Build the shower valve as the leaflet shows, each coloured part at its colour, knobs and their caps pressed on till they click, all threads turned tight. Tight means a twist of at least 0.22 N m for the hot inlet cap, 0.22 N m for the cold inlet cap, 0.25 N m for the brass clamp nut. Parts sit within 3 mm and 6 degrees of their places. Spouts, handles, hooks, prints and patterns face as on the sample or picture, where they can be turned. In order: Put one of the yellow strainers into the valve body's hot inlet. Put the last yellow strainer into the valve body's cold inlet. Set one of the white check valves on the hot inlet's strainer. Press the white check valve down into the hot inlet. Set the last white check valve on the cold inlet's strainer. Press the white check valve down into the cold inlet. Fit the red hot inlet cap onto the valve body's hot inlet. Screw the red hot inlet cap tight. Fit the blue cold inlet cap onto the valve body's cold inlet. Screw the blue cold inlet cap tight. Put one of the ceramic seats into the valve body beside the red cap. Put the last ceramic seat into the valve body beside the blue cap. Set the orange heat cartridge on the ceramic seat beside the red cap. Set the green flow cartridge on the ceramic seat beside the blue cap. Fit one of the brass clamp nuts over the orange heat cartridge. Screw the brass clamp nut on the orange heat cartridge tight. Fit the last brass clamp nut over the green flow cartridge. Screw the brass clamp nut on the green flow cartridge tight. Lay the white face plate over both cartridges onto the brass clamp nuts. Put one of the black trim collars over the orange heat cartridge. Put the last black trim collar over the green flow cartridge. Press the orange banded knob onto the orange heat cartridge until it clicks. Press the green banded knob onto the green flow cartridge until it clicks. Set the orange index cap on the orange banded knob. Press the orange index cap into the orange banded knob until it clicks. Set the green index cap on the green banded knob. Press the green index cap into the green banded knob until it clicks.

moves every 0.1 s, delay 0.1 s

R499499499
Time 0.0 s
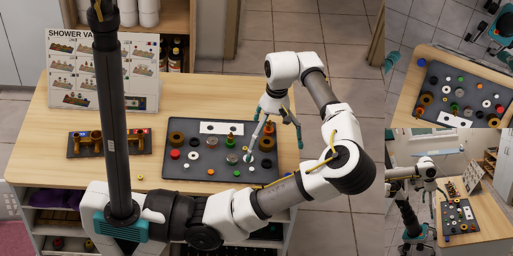C548 R560816519500600500402500521175t500404700i583548700m417548700e585740434

B499505500
B497518500
B495534500
R491496501 B493546499
B493549499
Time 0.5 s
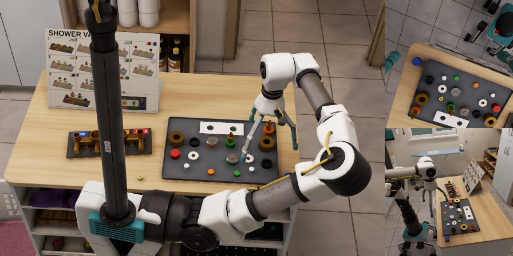C548 R553817519499600500402499521175t500404700i583548700m417548700e579740435

B494541499
R500499499 B496523500
hold
hold
hold
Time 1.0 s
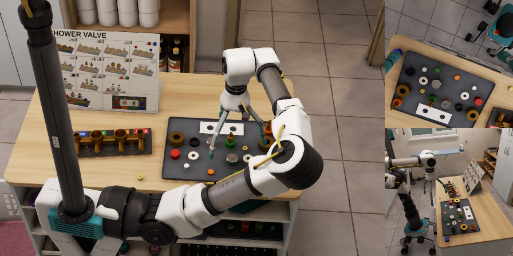C548 R534816521501600500402501521175t500404700i583548700m417548700e562741435

hold
hold
hold
hold
hold
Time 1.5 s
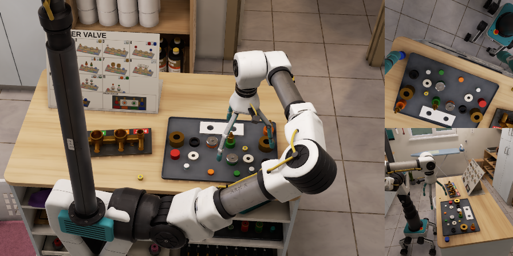C548 R538816520500600500402500521175t500404700i583548700m417548700e563740435

hold
hold
hold
hold
hold
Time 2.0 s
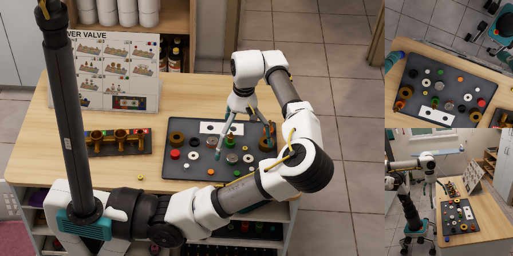C548 R537816520500600500402500521175t500404700i583548700m417548700e563740435

hold
R500498499
R504498497501502500500
R510498496502503501500
R516498494502505501500
R521498492503506501500
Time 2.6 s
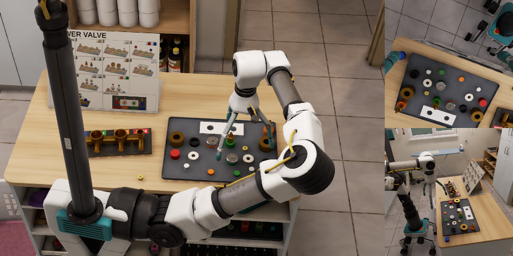C548 R539816520500600501403499522175t500404700i583548700m417548700e563741434

R525498490503507502500
R528499488504508502500e512522475
R531501487504508503500e512525474
R533504486504509504500
R534508486504509504500
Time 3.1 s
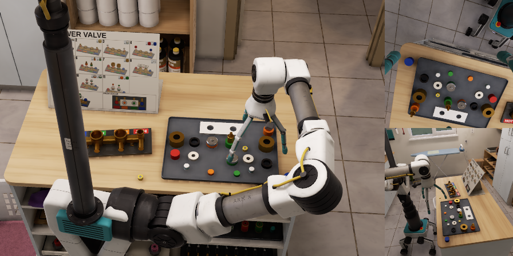C548 R550816517496600506405495532175t500404700i583548700m417548700e568749425

R534512486504510505500
R532517486504509506500
R529521489504508507500e517549482
R526525492503507507500e518554488
R521529497502506507500e517554494
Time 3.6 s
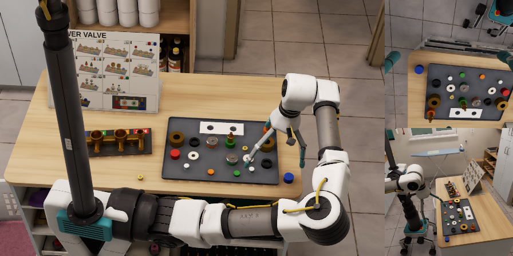C548 R564822512489599513411484543175t500404700i583548700m417548700e574764415

R516532501501505507500e516555502
R510534507501503507500e515555510
R505535513500501507500e514554516
R499534520500499507500e513550524
R493533525499497505500
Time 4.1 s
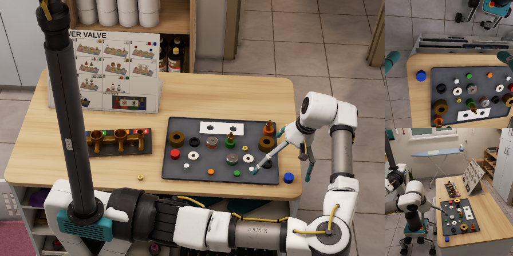C548 R570835514478596516417473548175t500404700i583548700m417548700e581787416

R487530530498495504500
R483526533498494502500e507534541
R480522536498493501500e505526546
R478516538498492499500e502518546
R476511538498491497500e501511550
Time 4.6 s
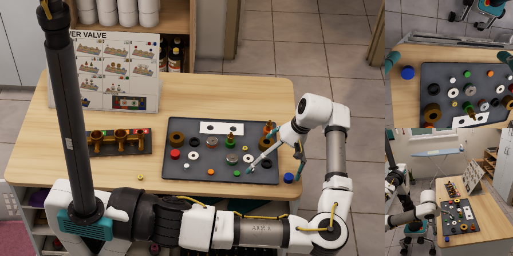C548 R565848526472595512415469544175t500404700i583548700m417548700e584804432

R476506539497491495500e499506550
R476502538497491493500e497499549
R477497536498492492500e495496547
R479494533498492491500e493492545
R481492530498493491500e492490542
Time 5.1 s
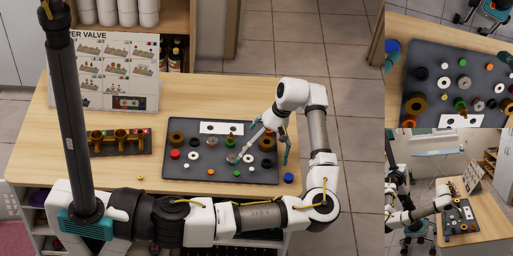C548 R556852541477597504409477533175t500404700i583548700m417548700e583806453

R484490527498493490500e492486537
R486488524499494490500e492485532
R488487521499495490500e492483527
R490487517499496491500e492484524
R492488515500497492500e493484519
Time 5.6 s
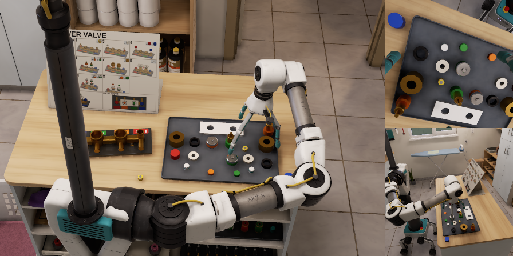C548 R550848552490599501404490525175t500404700i583548700m417548700e579801469

R494489512500497493500
R495491509500498495500
R496493505
R497496502500499498500
R498497500
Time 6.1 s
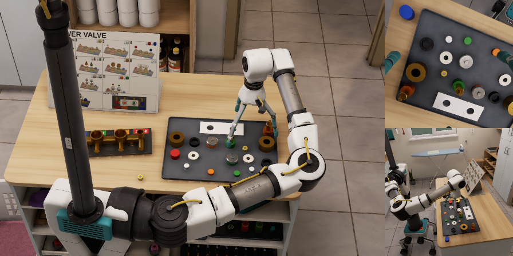C548 R548845557499600500402499521175t500404700i583548700m417548700e576796476

hold
hold
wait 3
R497498499
R497497498
hold
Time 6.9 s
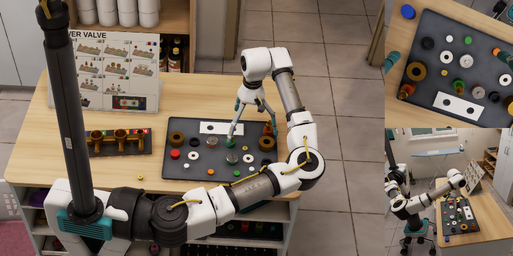C548 R548844558500600500402500520175t500404700i583548700m417548700e575795476

hold
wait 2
R499496500t500504500i496498500m504498500
R499495500t500510500i491495500m509495500
R499498502t500512500i490494500m510494500
R499505503t500511500i491495500m509495500
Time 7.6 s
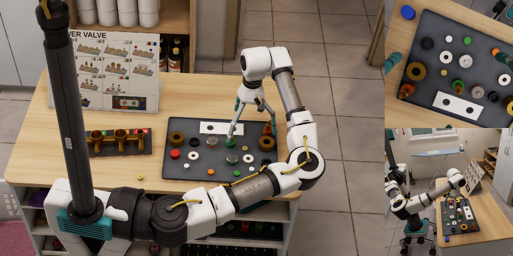C548 R548843557500600500402500520168t500409700i578545700m422545700e575795476

R500513505t500511500i491495500m509495500
R501519506t500511500i491495500m509495500
R501525507t500511500i491495500m509495500
R501529507t500511500i491494500m509494500
R501532508t500511500i490494500m510494500
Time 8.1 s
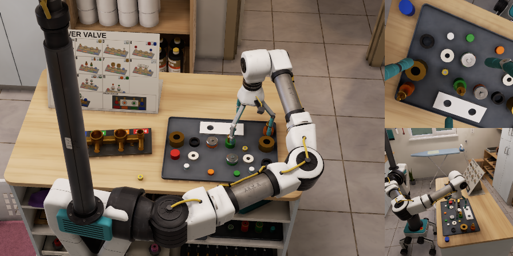C548 R549849560500600500402500520131t500429700i563536700m437536700e575797477

R502533507t500511500i490494500m510494500
R501531507t500511500i490495500m510495500
R501529506t500511500i490494500m510494500
R500524504t500511500i490494500m510494500e500506500
R500519503t500512500i490494500m510494500
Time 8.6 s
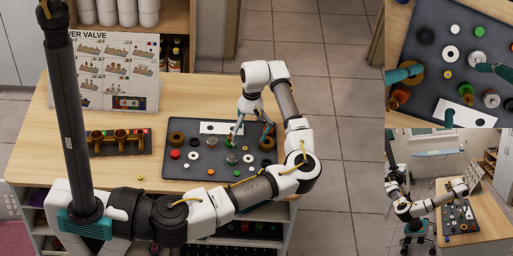C548 R549862563500600500402500520095t500447700i547527700m453527700e575802479

R500513501t500512500i490494500m510494500
R499509500t500512500i489494500m511494500
Rt500512500i489494500m511494500
R499502499t500513500i489494500m511494500
Rt500511500i489494500m511494500
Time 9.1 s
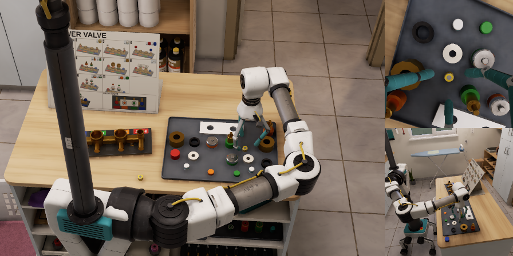C548 R550869564500600500402500520056t500467700i530517700m470517700e575803479

R499499499t500506500i495497500m505497500
Rt500501500
Rt500510497i488493496m512493496
R498503499t500501500i498499500m502499500
R498513499
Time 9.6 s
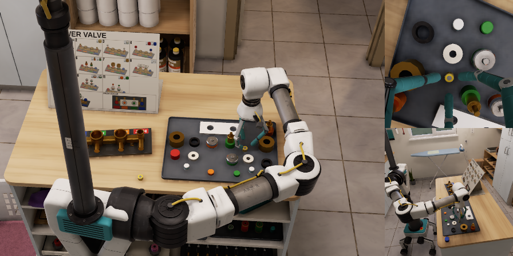C548 R550869564500600500402500520030t500480699i519511699m481511699e575803479

R498519499
R499520499
R499514499
hold
hold
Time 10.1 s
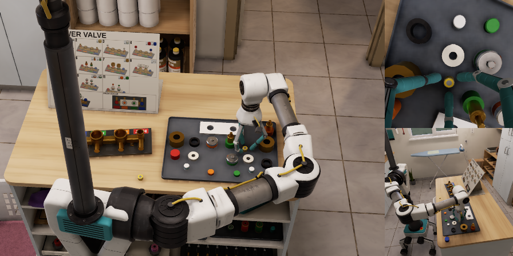C548 R550876564500600500402500520031t500479700i519511700m481511700e575806478

hold
hold
Rt500506500i495497500m505497500
hold
Rt500506500i495497500m505497500
Rt500506500i495497500m505497500
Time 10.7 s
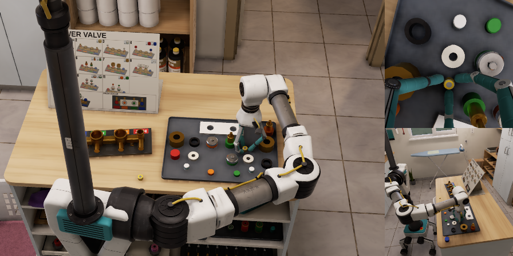C548 R550876564500600500402500520021t500484700i515509700m485509700e575806478

Rt500506500i495497500m505497500
Rt500502500i495497500m505497500
Rt500504498i494497498m506497498
Rt500509496i489494495m511494495
Rt500512495i485492493m515491493
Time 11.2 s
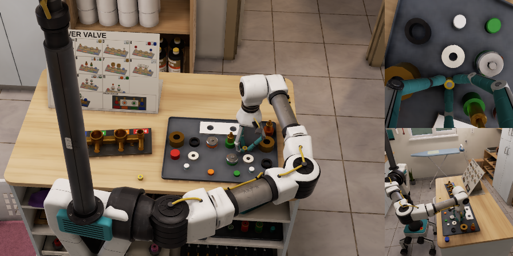C548 R550876564500600500402500520014t500488700i512507700m488507700e575806478

hold
R498496499i486491494
R498491499t500510497m514492494
R498481500
R497471500
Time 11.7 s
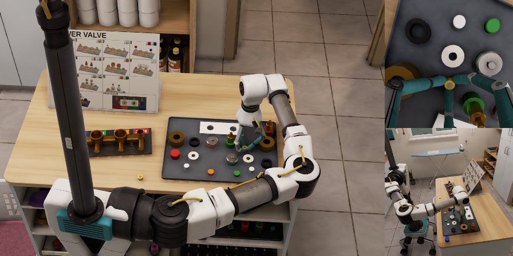C548 R550875564500600500402500520012t500489699i512507700m488507700e575806478

R490460500
R480451502
R466449503
R455453505
R445463506
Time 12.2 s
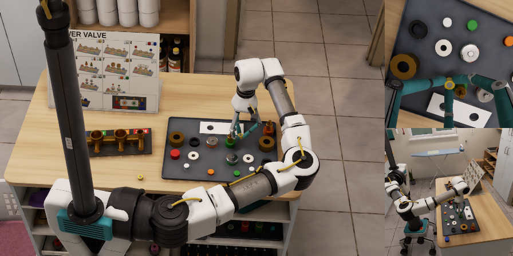C548 R543858565500600500402500520013t500489699i512506700m488507700e573801481

R438471507
R435479508
R432486507e479493532
R432491507e477492532
R431495507e474495534
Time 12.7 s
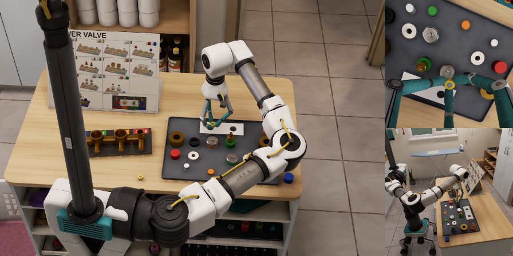C548 R518849567500600500402500520013t500489699i512506700m488507700e566797493

R431498508
R431502508
R432504508i485493494m515492494
R432507507
R432510507
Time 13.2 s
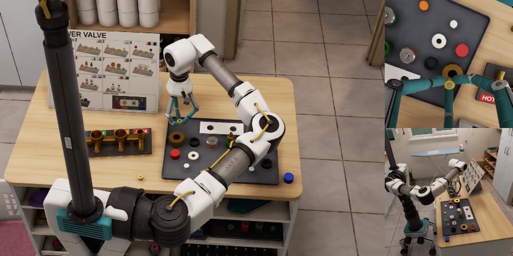C548 R489849570500600500402500520012t500489699i511507700m488507700e553795508

R433513508
R436515507
R441518507
R452519505
R467519503
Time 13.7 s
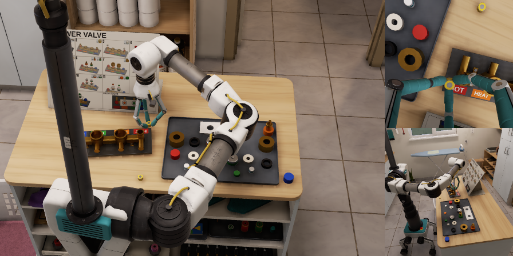C548 R463855572500600500402500520012t500489699i511507700m488507700e535797521

R481515501
hold
hold
hold
hold
R500501499
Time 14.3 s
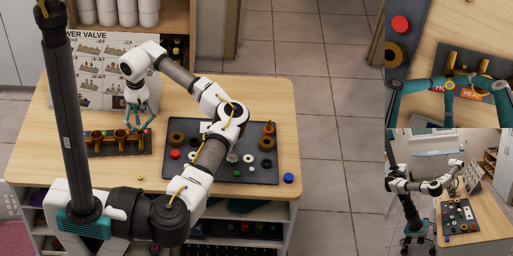C548 R457860573500600500402500520012t500489699i511507700m488507700e530800524

R500503499
R500505499
R500505499
R499505499
R499505499
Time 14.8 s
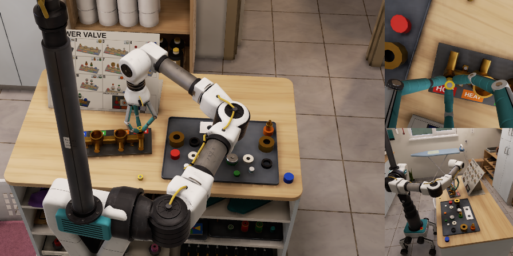C548 R457862573500600500402500520012t500489699i511507700m488507700e530801524

R499505499t500509497i486491494m515493494
R499504499
hold
hold
Rt500505498i493496497m508496497
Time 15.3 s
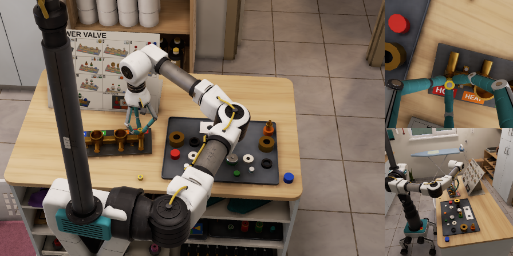C548 R457863573500600500402500520012t500488699i511506699m489507700e530802524

Rt500501500i500500501m501500500
Rt500499500i501500500m499500500
Rt500498500i502501501m499501500
Rt500498500i502501500m499501500
Rt500498500i503502501m498501500
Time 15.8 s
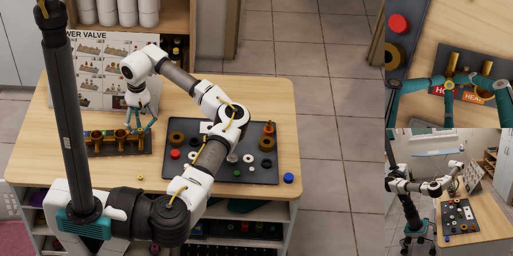C548 R457863573500600500402500520016t500486699i512507699m487508700e530802524

Rt500495500i505503500m496502500
Ri505503500
hold
Rt500499500i500501500
R498495499i499500500
R498488499
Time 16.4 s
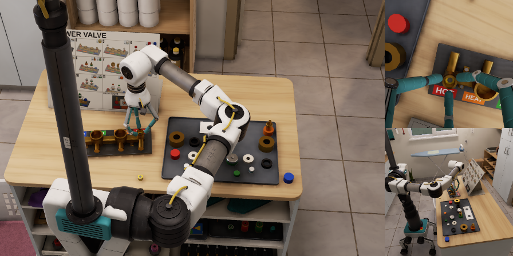C548 R457864573500600500402500520027t500481699i518510699m483510700e530802523

R499484499
hold
R499494499
hold
hold
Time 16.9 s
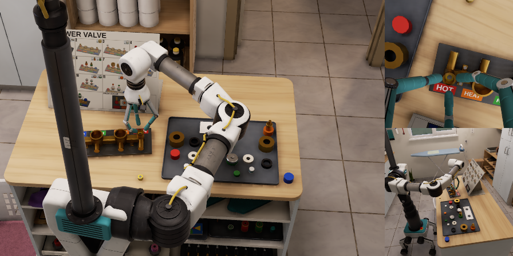C548 R457860573500600500402500520027t500481699i517510699m483510700e530800524

hold
R499493497t500498500i502501500m498501499
R499489492500498500500
R499488477500495500500t500498500m499501500
R500493461500492500500
R500501446500490500500
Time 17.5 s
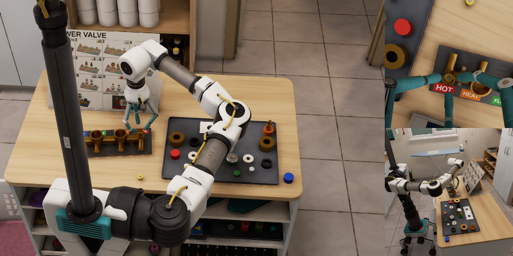C548 R457858571500600500402500519031t500479699i519511699m481511699e531799523

R500509437500488500500
R500516434500487500500
R500521434499486500500
R500526439499486500500
R500528447499487500500
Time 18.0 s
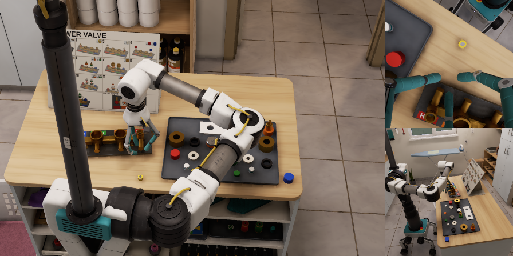C548 R458862546500600501400500502031t500478699i519511699m481511700e541802517

R499527463499489500500e511514490
R499523478499492499500
R498515490499495499500
hold
hold
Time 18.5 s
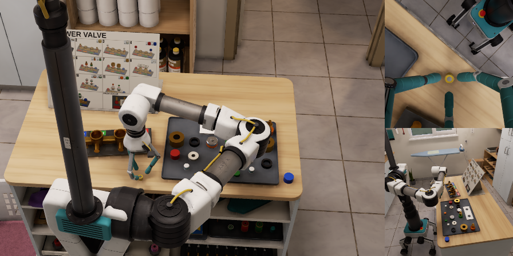C548 R459872532500600500401500487031t500478699i519511699m481511700e545808514

hold
hold
R499506500
R499512500
R500515500
R500512500
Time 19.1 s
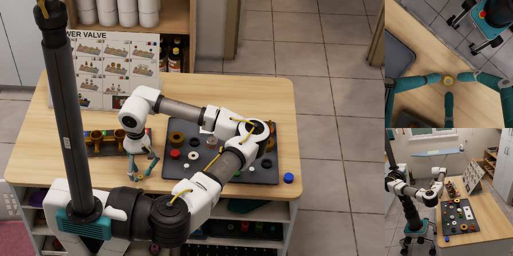C548 R459874531500600500401500486031t500478699i519511699m481511700e545809514

R499507500
R499503500
hold
hold
hold
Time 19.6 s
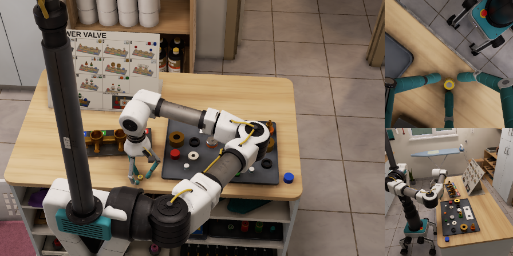C548 R459878532500600500401500486031t500478699i519511699m481511700e545811514

hold
Rt500502500i498498500m502498500
Rt500505500i496497500m504497500
Rm505497500
Rt500505500i496498500m505497500
Rt500505500i496498500m505497500
Rt500505500i496498500m505497500
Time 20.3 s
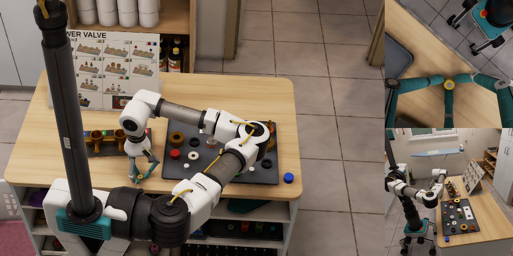C548 R459878532500600500401500486019t500485699i514508699m487507700e545811514

Rt500505500i496498500m505497500
Rt500502499i496498498m504498498
Rt500506497i491494496m509495496
Rt500510496i486491494m514492494
R498498499m514492494
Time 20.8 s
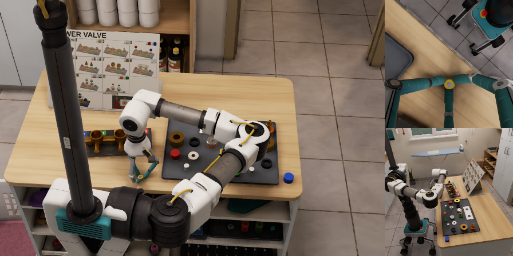C548 R459878532500600500401500486014t500487699i513507699m489506699e545811514

R497494500
R495489502
R489484507
R480481512i486493495
R468478520
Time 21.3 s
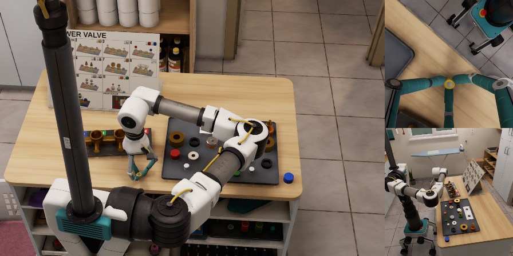C548 R458874533500600500401500486013t500487699i512507699m490506699e544809515

R458477526
R451477531
R448479533
R446480534
R446482535
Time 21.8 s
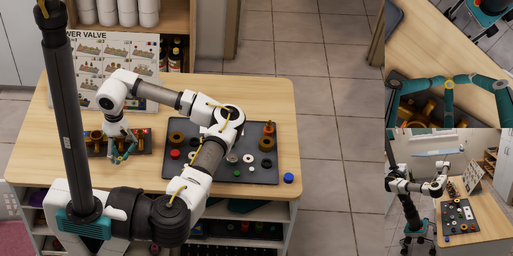C548 R440866544501600499401500486013t500487699i512507699m490506699e527805525

R446483535
R446485535
R445487535
R446490534
R449494532
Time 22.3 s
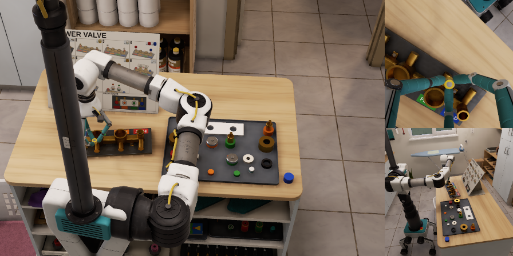C548 R417860558501600499401500486013t500487699i512507699m490506699e503799532

R454498529
R466505521i487492495
R478509513
R490508506
hold
